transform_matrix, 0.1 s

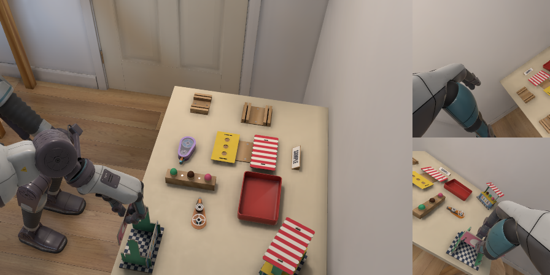R 630 -376 951, 2 0 -100, 100 9 2, 0, tips 22 47 153, 30 67 155, 6 67 154. L 706 332 1264, 0 0 -100, -100 0 0, 119, tips 22 14 152, 30 -130 154, 6 -130 154. Base. Camera 940 -886 1885, -15 64 -76, 97 25 2
right matrix: -0.090 0.996 0.021 0.630 0.996 0.090 -0.003 -0.376 -0.005 0.021 -1.000 0.951; gripper: 0.000; thumb: 0.022 0.047 0.153; index: 0.030 0.067 0.155; middle: 0.006 0.067 0.154
left matrix: 0.000 -1.000 0.000 0.706 -1.000 0.000 0.000 0.332 0.000 0.000 -1.000 1.264; gripper: 0.119; thumb: 0.022 0.014 0.152; index: 0.030 -0.130 0.154; middle: 0.006 -0.130 0.154
base: 0.000 0.000 0.000

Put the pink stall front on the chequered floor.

right matrix: -0.099 0.994 0.038 0.629 0.995 0.099 0.001 -0.376 -0.003 0.038 -0.999 0.912; thumb: 0.023 0.052 0.151; index: 0.030 0.064 0.153; middle: 0.006 0.065 0.153
left matrix: 0.000 -1.000 -0.001 0.705 -1.000 0.000 0.000 0.332 0.000 0.001 -1.000 1.264
